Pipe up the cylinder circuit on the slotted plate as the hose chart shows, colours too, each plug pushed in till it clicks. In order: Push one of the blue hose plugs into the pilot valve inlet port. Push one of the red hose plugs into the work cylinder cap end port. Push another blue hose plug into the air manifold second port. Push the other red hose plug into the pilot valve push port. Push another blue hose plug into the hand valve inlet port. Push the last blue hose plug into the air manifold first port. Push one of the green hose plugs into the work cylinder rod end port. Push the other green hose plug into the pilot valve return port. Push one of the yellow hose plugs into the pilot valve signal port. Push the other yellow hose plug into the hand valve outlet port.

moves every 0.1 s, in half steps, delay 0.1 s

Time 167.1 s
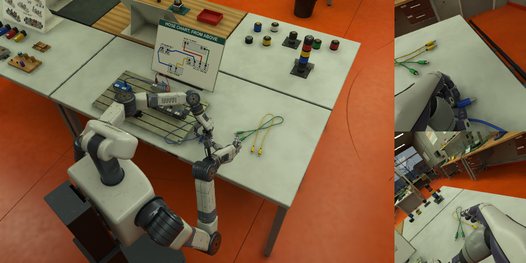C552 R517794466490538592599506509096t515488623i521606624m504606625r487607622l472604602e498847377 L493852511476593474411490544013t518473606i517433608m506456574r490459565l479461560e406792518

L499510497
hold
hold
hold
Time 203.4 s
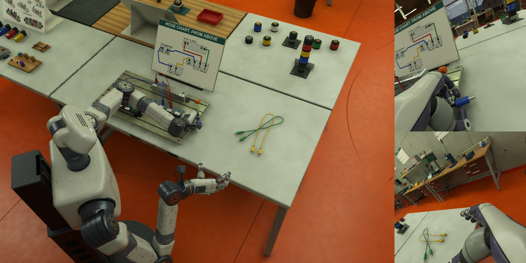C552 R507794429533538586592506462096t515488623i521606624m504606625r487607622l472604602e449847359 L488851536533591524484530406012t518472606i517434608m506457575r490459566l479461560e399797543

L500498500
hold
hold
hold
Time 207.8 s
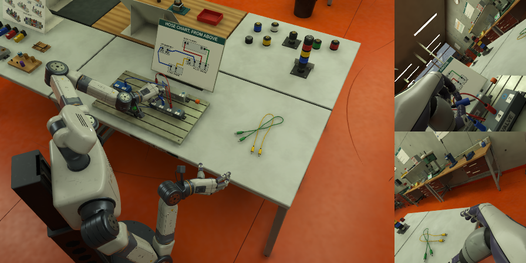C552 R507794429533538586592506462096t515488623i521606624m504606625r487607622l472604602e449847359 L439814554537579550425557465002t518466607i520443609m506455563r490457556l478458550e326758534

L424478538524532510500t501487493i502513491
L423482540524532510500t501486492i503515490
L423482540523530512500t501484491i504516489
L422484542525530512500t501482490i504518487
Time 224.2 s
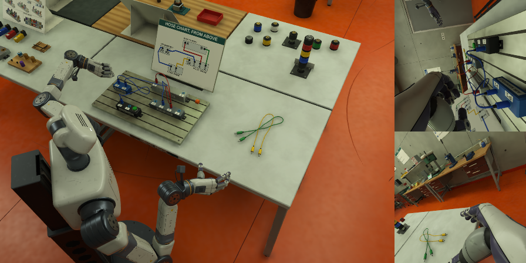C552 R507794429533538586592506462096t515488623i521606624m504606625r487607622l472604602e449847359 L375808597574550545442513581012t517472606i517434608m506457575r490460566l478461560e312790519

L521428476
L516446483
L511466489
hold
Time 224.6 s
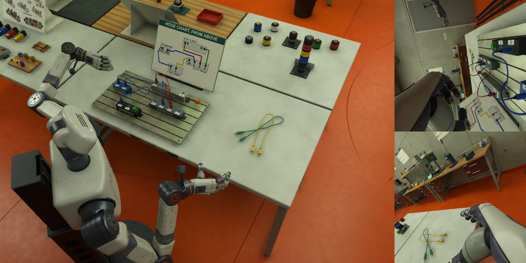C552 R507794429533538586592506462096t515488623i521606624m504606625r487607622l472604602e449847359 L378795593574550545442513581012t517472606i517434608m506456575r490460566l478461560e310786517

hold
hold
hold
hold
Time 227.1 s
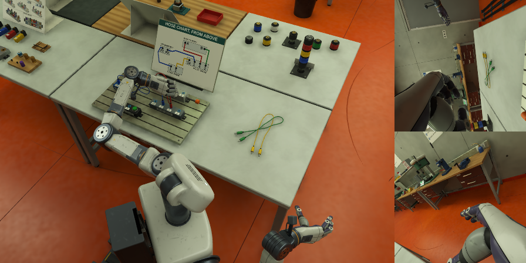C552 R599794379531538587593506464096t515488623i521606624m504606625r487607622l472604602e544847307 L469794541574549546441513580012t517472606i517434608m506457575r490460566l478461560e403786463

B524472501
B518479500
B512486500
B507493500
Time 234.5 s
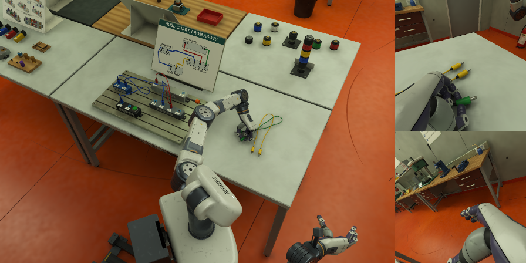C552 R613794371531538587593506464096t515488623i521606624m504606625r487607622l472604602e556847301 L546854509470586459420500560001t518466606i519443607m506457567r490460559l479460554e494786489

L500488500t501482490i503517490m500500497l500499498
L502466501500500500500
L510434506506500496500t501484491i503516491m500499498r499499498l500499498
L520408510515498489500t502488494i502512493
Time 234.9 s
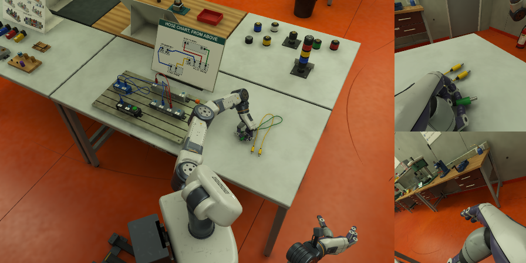C552 R613794371531538587593506464096t515488623i521606624m504606625r487607622l472604602e556847301 L546850509469586459420500560000t517465606i519443608m506457564r490459558l478459552e492783490

L529394514526498485500t501492496i501509496m500499499l500499498
L534392516532498481500r500498499
L540394519533498477500m500499500
L544396520534496475500
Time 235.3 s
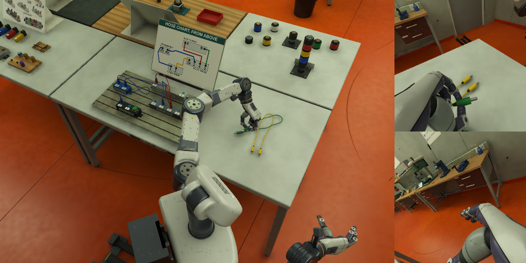C552 R612794371531538587593506464096t515488623i521606624m504606625r487607622l472604602e556847301 L552830513480595475419498559002t518466606i519443609m506455562r490458556l478458550e482774491

L547398522536496476500
L549400522536496476500
L549400522535498478500
L551402523535498478500
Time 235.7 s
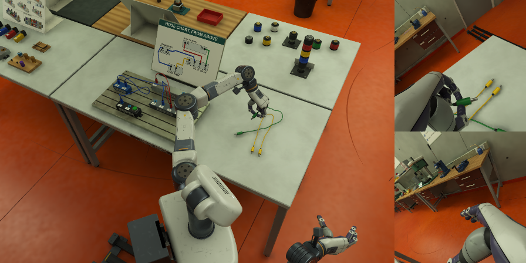C552 R612794371531538587593506464096t515488623i521606624m504606625r487607622l472604602e556847301 L562810518496600498417498556002t518466606i519443609m506455563r490457555l478458550e479769491

L551402523536498476500
L551402523536496476500
L549400522536496476500e512474498
L548398520536498476500e513468499
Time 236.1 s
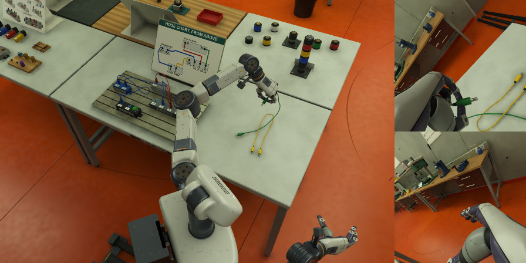C552 R612794371531538587593506464096t515488623i521606624m504606625r487607622l472604602e556847301 L572790524512597522416498554002t518466606i519443609m506455563r490457555l478458550e481764491

Re498500499 L542400519535498478500t501490496i501511494e512472498
L535406514533498479500t501491496i501510494
L529412514530496480500
L521416511527498481500
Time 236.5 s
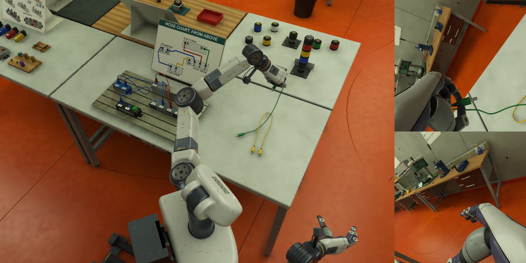C552 R612794371531538587593506464096t515488623i521606624m504606625r487607622l472604602e556847301 L581770528525586544415498552002t518466606i518443608m506455563r490457555l478458550e484759490

L514422508527498483500
L509422504527498483500
L506422502526498485500
L502420501524498484500
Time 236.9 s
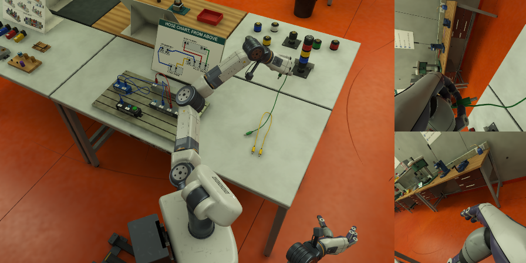C552 R612794371531538587593505464096t515488623i521606624m504606625r487607622l472604602e556847301 L584754530534573559414499550002t518466606i518443608m506455563r490457555l478458550e484757490

L497420501521498487500
L494420500515498491500
L492430499509500495500
L492446499
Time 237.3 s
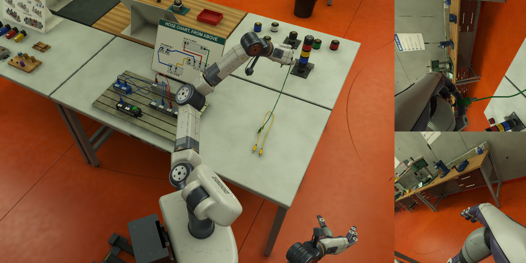C552 R612794371531538587593506464096t515488623i521606624m504606625r487607622l472604602e556847301 L584738531538563568413500549002t518466606i518443608m506455563r490457555l478458550e485753489

L494466500
L497484501
hold
hold
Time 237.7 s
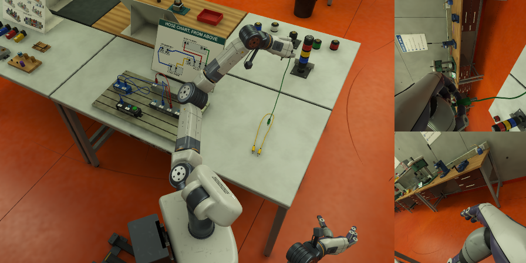C552 R612794371531538587593506464096t515488623i521606624m504606625r487607622l472604602e556847301 L583732531539562568413500550002t518466606i518443608m506455563r490457555l478458550e487751489

hold
hold
hold
hold
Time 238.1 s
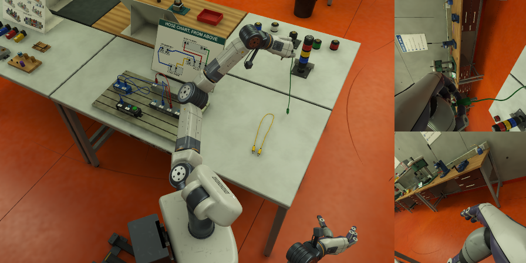C552 R613794371531538587593506464096t515488623i521606624m504606625r487607622l472604602e556847301 L583732531539562568413500550002t518466606i518443608m506455563r490457555l478458550e487751489

hold
hold
hold
hold
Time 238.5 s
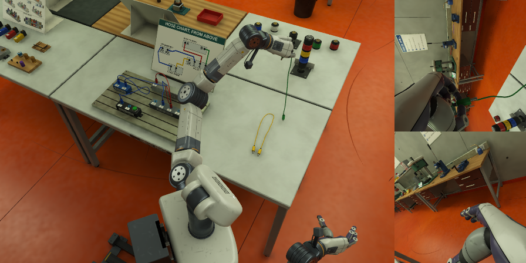C552 R613794371531538587593506464096t515488623i521606624m504606625r487607622l472604602e556847301 L583732531539562568413500550002t518466606i518443608m506455563r490457555l478458550e487751489

hold
hold
hold
hold
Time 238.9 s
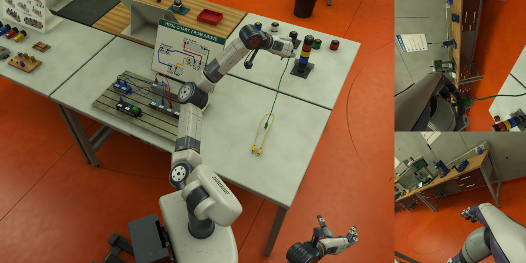C552 R613794371531538587593506464096t515488623i521606624m504606625r487607622l472604602e556847301 L583732531539562568413500550002t518466606i518443608m506455563r490457555l478458550e487751489

hold
hold
hold
hold
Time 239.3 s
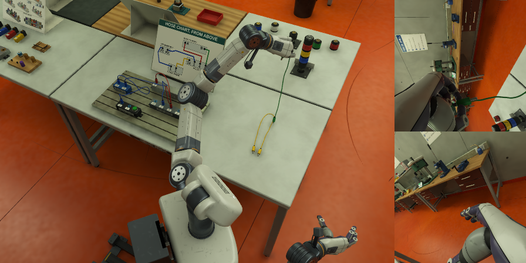C552 R613794371531538587593506464096t515488623i521606624m504606625r487607622l472604602e556847301 L583732531539562568413500550002t518466606i518443608m506455563r490457555l478458550e487751489

hold
hold
hold
hold
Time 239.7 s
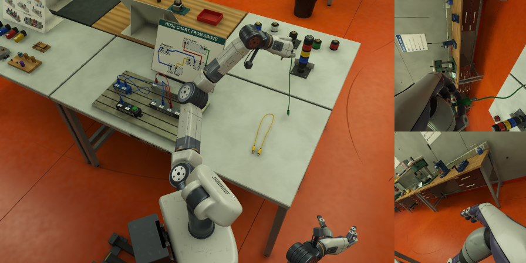C552 R613794371531538587593506464096t515488623i521606624m504606625r487607622l472604602e556847301 L583732531539562568413500550002t518466606i518443608m506455563r490457555l478458550e487751489

hold
hold
hold
hold
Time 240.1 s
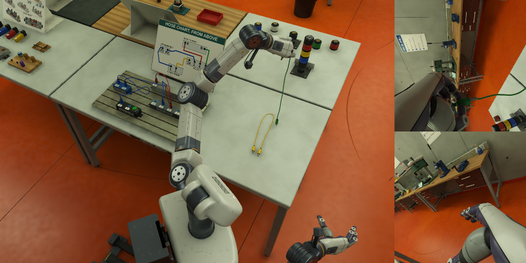C552 R613794371531538587593506464096t515488623i521606624m504606625r487607622l472604602e556847301 L583732531539562568413500550002t518466606i518443608m506455563r490457555l478458550e487751489

hold
hold
hold
hold
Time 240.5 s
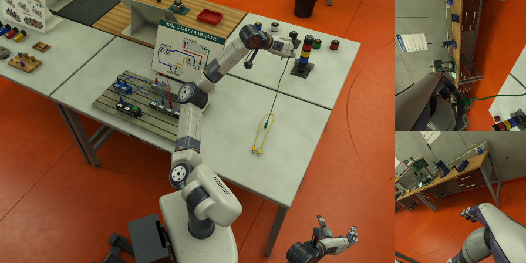C552 R613794371531538587593506464096t515488623i521606624m504606625r487607622l472604602e556847301 L583732531539562568413500550002t518466606i518443608m506455563r490457555l478458550e487751489

hold
hold
hold
hold
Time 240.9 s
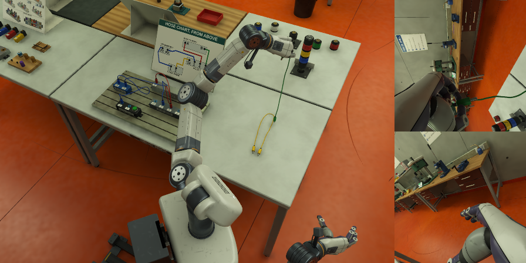C552 R613794371531538587593506464096t515488623i521606624m504606625r487607622l472604602e556847301 L583732531539562568413500550002t518466606i518443608m506455563r490457555l478458550e487751489

hold
hold
hold
hold
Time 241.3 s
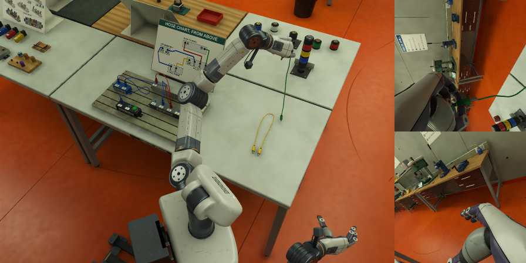C552 R613794371531538587593506464096t515488623i521606624m504606625r487607622l472604602e556847301 L583732531539562568413500550002t518466606i518443608m506455563r490457555l478458550e487751489

hold
hold
hold
hold
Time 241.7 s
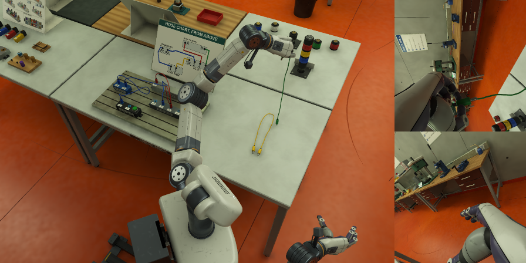C552 R613794371531538587593506464096t515488623i521606624m504606625r487607622l472604602e556847301 L583732531539562568413500550002t518466606i518443608m506455563r490457555l478458550e487751489

hold
hold
hold
hold
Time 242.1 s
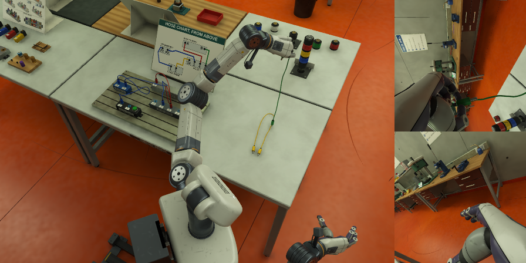C552 R613794371531538587593506464096t515488623i521606624m504606625r487607622l472604602e556847301 L583732531539562568413500550002t518466606i518443608m506455563r490457555l478458550e487751489

hold
hold
hold
hold
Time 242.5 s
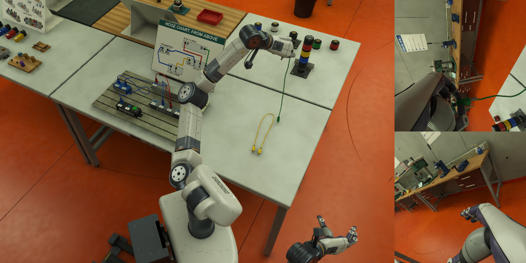C552 R613794371531538587593506464096t515488623i521606624m504606625r487607622l472604602e556847301 L583732531539562568413500550002t518466606i518443608m506455563r490457555l478458550e487751489

hold
hold
hold
hold
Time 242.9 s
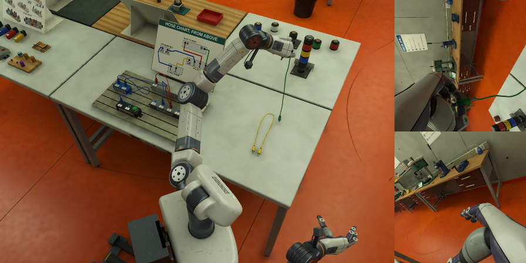C552 R613794371531538587593506464096t515488623i521606624m504606625r487607622l472604602e556847301 L583732531539562568413500550002t518466606i518443608m506455563r490457555l478458550e487751489

hold
hold
hold
hold
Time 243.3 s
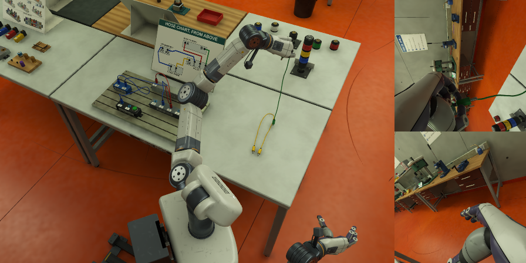C552 R613794371531538587593506464096t515488623i521606624m504606625r487607622l472604602e556847301 L583732531539562568413500550002t518466606i518443608m506455563r490457555l478458550e487751489

hold
hold
hold
hold
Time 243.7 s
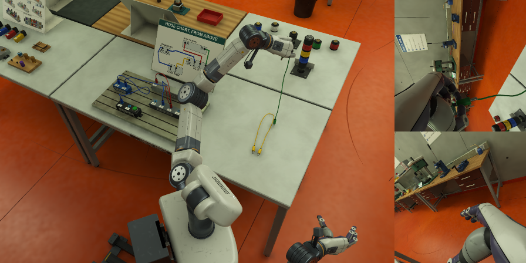C552 R613794371531538587593506464096t515488623i521606624m504606625r487607622l472604602e556847301 L583732531539562568413500550002t518466606i518443608m506455563r490457555l478458550e487751489

hold
hold
hold
hold
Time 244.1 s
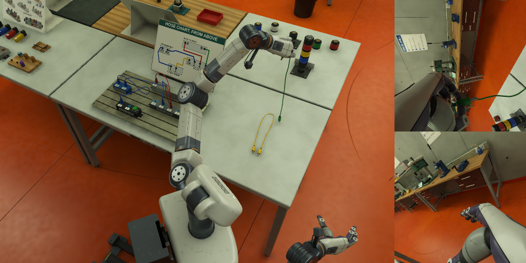C552 R613794371531538587593506464096t515488623i521606624m504606625r487607622l472604602e556847301 L583732531539562568413500550002t518466606i518443608m506455563r490457555l478458550e487751489

hold
hold
hold
hold
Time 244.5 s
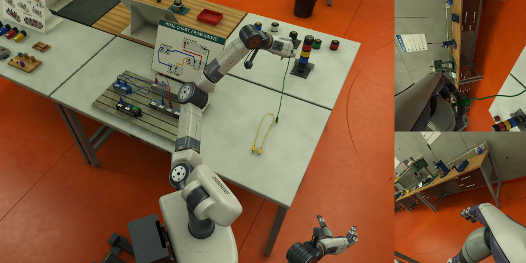C552 R613794371531538587593506464096t515488623i521606624m504606625r487607622l472604602e556847301 L583732531539562568413500550002t518466606i518443608m506455563r490457555l478458550e487751489

hold
hold
hold
hold
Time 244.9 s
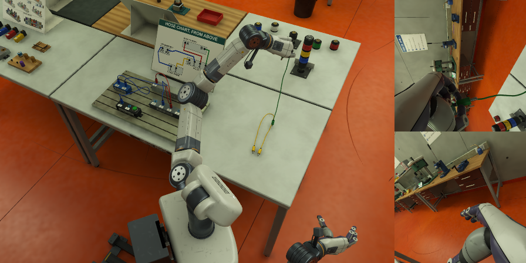C552 R613794371531538587593506464096t515488623i521606624m504606625r487607622l472604602e556847301 L583732531539562568413500550002t518466606i518443608m506455563r490457555l478458550e487751489

hold
hold
hold
hold
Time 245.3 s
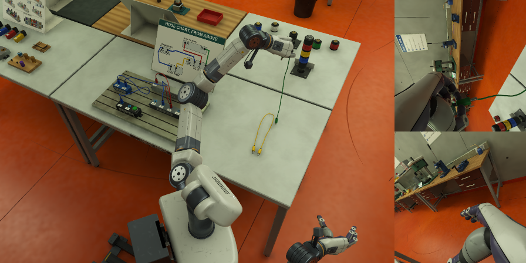C552 R613794371531538587593506464096t515488623i521606624m504606625r487607622l472604602e556847301 L583732531539562568413500550002t518466606i518443608m506455563r490457555l478458550e487751489

hold
hold
hold
hold
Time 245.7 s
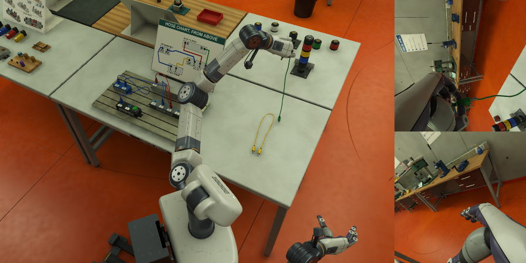C552 R613794371531538587593506464096t515488623i521606624m504606625r487607622l472604602e556847301 L583732531539562568413500550002t518466606i518443608m506455563r490457555l478458550e487751489

hold
hold
hold
hold
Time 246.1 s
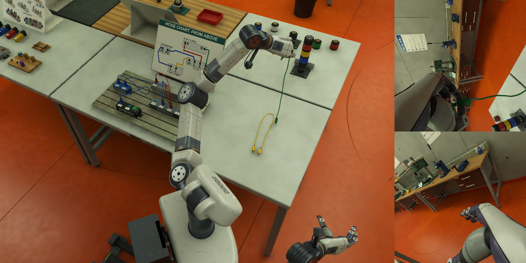C552 R613794371531538587593506464096t515488623i521606624m504606625r487607622l472604602e556847301 L583732531539562568413500550002t518466606i518443608m506455563r490457555l478458550e487751489

hold
hold
hold
hold
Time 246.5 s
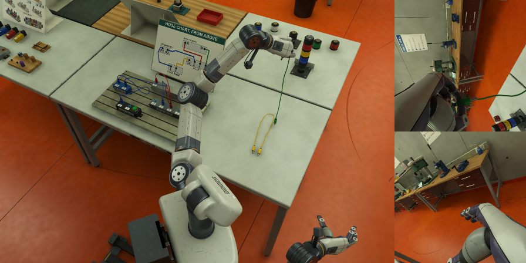C552 R613794371531538587593506464096t515488623i521606624m504606625r487607622l472604602e556847301 L583732531539562568413500550002t518466606i518443608m506455563r490457555l478458550e487751489

hold
hold
hold
hold
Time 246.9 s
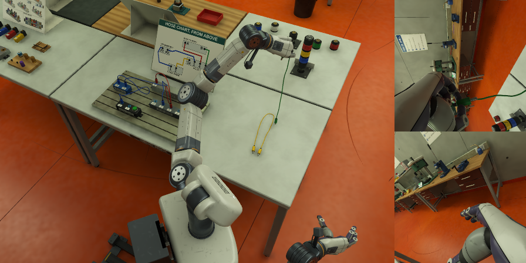C552 R613794371531538587593506464096t515488623i521606624m504606625r487607622l472604602e556847301 L583732531539562568413500550002t518466606i518443608m506455563r490457555l478458550e487751489

hold
L493478495
L484456491
L465444481i502511493e492476494
L445452471500498500500t501492497i502510494e468486498
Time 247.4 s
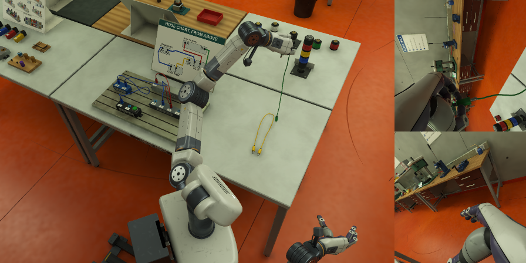C552 R613794371531538587593506464096t515488623i521606624m504606625r487607622l472604602e556847301 L580725529539562568413500550002t518466606i518443608m506455563r490457555l478458550e487748488

L431468463500496500500
L423480460502494501500
L422490459502492501500t501489495i502511493l500500501
L422496457502488501500t502487494i503513492
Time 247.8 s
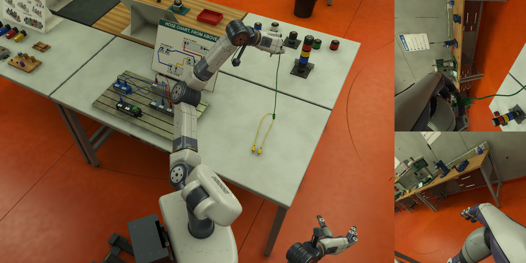C552 R612794371531538587593506464096t515488623i521606624m504606625r487607622l472604602e556847301 L565720521537561570411499546002t518467607i518444608m506455563r490457555l478458550e477750489

L425500456500488500500t502485493i503514491
L426502454502488501500t502484491i504516489
L426504454502488501500t502482490i504517488
L424508454502488501500t502481490
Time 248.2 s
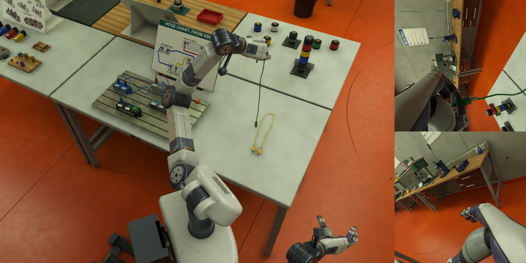C552 R612794371531538587593506464096t515488623i521606624m504606625r487607622l472604602e556847301 L550720512531560574408499539002t518466606i519444608m506455563r490457556l478458551e468755489

L425510456502488501500
L425514456502488501500
L425520463502488501500
L427528472500488500500
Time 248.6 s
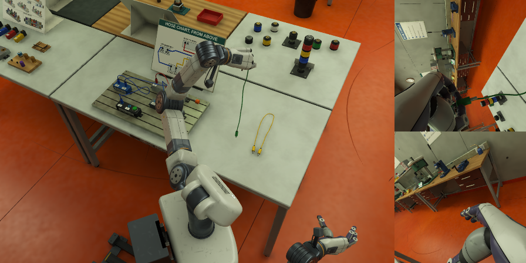C552 R613794371531538587593506464096t515488623i521606624m504606625r487607622l472604602e556847301 L535723504524558578405499531001t518466607i519444608m506455563r490457556l478458551e460761488

L432540496500488500500
L439548518502488501500
L447550541502490501500
L454546555502490501500t502484491i504516489l501500500e459550483
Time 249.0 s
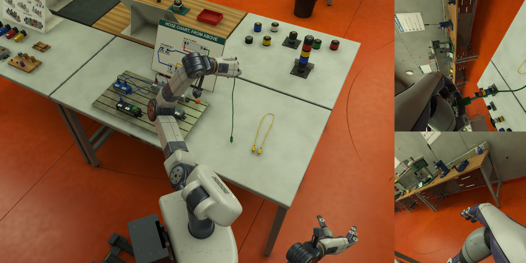C552 R612794371531538587593506464096t515488623i521606624m504606625r487607622l472604602e556847301 L522732506518557580403498523001t518466607i519444608m506455563r490457556l478458551e450770486

L456544564502488501500t501488494i502512493m500500499l501500499e464550483
L456540566502488501500t501492496i502509495e470544483
L456536566502488501500
L454536565502488501500
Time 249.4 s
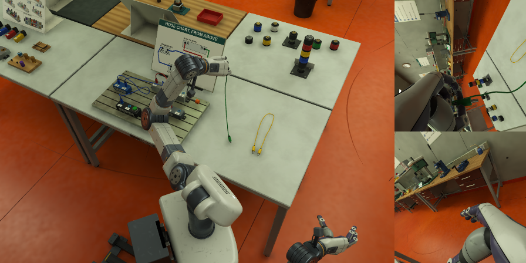C552 R613794371531538587593506464096t515488623i521606624m504606625r487607622l472604602e556847301 L513740519512556582401498516002t518466607i520444608m506455562r490457555l478458550e444779482

L451538573503486499500m500500501
L446542579503486499500
L442546584504484500500e474536479
L441548586504484500500
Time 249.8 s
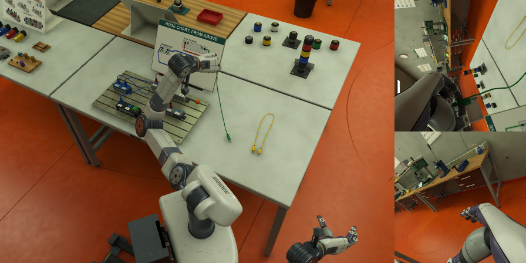C552 R613794371531538587593506464096t515488623i521606624m504606625r487607622l472604602e556847301 L502748534504555584400498506002t518467607i519444608m506455563r490457555l478458550e437786478

L441552586504484500500t501490495i501510494l500500501
L443554585504484500500
L442560582504484500500t501488494i502511493e479528476
L446564579504484500500t502486493i503513492e485530479
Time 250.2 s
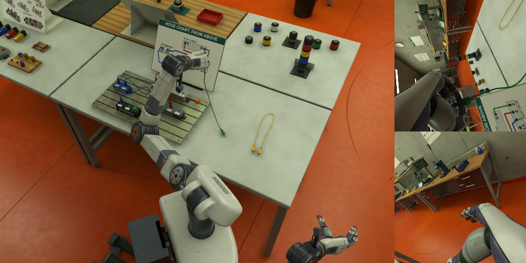C552 R612794371531538587593506464096t515488623i521606624m504606625r487607622l472604602e556847301 L490759552495553585400498495002t518466607i519444608m506455563r490457556l478458551e433791473

L447570577504484500500t502484492i503514491e487528479
L450576575504484502500t502482491i503516490e488524482
L451580571504484500500t502481489i504517488e488524482
L455584568504484500500e490524483
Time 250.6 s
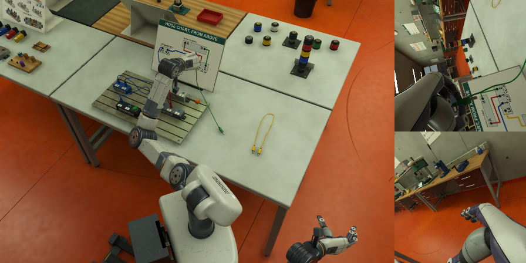C552 R613794371531538587593506464096t515488623i521606624m504606625r487607622l472604602e556847301 L480773567485551585401498484001t518466607i519444608m506455563r490457556l478458551e430796470

L460590561504484500500e493526484
L464596556504484500500e496526483
L469602548503484499500e496526483
L473608539503484499500e499530482
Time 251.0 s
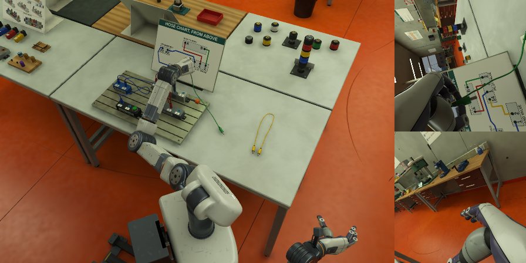C552 R613794371531538587593506464096t515488623i521606624m504606625r487607622l472604602e556847301 L472792578476549584404499473001t518466606i519444607m506455563r490457556l478458551e429801467

L482610527504486500500e501536481
L490608520504490500500e505538483
L495600513502494501500t502483491i504516490
L495584507t501488494i502512493m500500499l500500499
